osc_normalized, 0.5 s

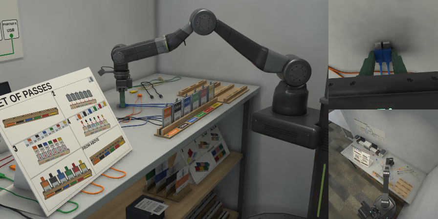R 590 497 915, 0 0 -100, 79 -62 0, 31. Base. Camera -723 1481 1413, 69 -65 -31, -69 -73 0

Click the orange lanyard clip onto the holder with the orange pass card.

[-0.318, -0.224, 0.146, 0.001, 0.000, 0.242, 0.52, 0.000, 0.000, 0.000]
